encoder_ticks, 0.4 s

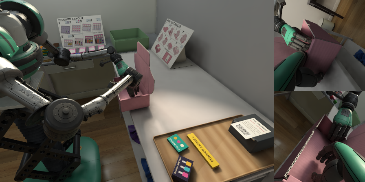R joints 54 35 -63 87 81 -59 -55, 500 -50 813, 15 -2 -99, 0 100 -2, 34, tips 15 22 124, 21 72 125, 4 71 126, -13 71 121, -27 74 109. L joints 22 26 -19 92 67 -66 -92, 521 127 803, 48 -13 -87, 11 99 -8, 4, tips 16 -48 122, 20 -68 125, 4 -67 125, -12 -66 121, -28 -66 109. Torso joints 270. Base. Camera 356 -710 1346, 20 78 -59, 96 -27 -3
2666,2445,1331,3037,2969,1378,1419,34,15,22,124,21,72,125,4,71,126,-13,71,121,-27,74,109,2297,2342,1833,3100,2813,1296,1002,4,16,-48,122,20,-68,125,4,-67,125,-12,-66,121,-28,-66,109,270,0,0,2048

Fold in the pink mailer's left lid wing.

2667,2444,1330,3039,2966,1378,1424,34,15,22,124,21,72,125,4,71,126,-13,71,121,-27,74,109,2294,2343,1836,3101,2818,1297,999,0,16,-60,117,20,-62,123,5,-62,124,-12,-64,120,-28,-65,109,270,52,-63,2048
